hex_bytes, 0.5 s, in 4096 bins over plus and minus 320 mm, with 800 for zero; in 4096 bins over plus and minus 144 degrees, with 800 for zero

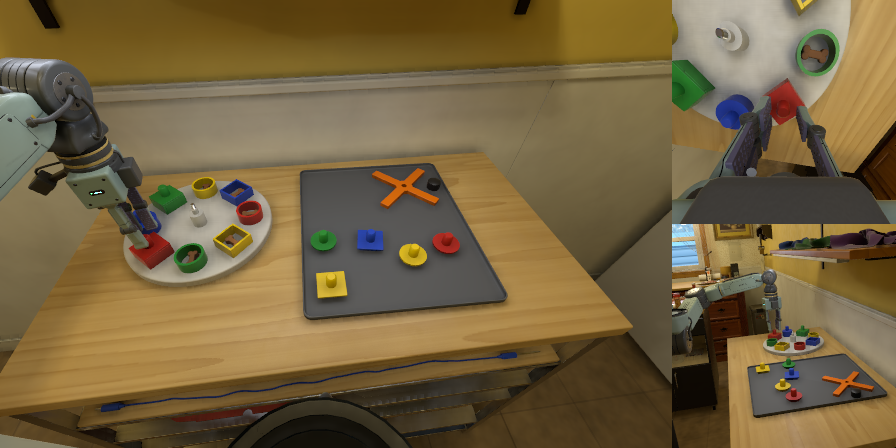R -349 391 367, 0 100 0, 34 0 -94, 32. Base. Head -7 45. Camera 1347, 0 71 70, 100 0 0

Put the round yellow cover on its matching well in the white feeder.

A278C57CA800800800BB2800800800800800
